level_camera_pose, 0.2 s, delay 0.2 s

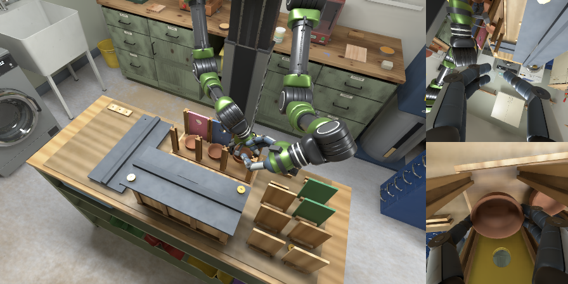R 160 826 592, 3 100 8, -91 0 42, 72, tips 0 -44 145, 12 44 147, -12 45 146. L 128 558 411, -57 58 58, -55 25 -80, 21, tips 0 20 146, 12 -18 146, -12 -19 146. Base. Camera 936, 3 78 62, 100 -4 0
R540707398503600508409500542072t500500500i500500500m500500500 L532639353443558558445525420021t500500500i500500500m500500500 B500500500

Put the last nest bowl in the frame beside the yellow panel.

R540717399503600508409500541057t500514498i500488499m500488499
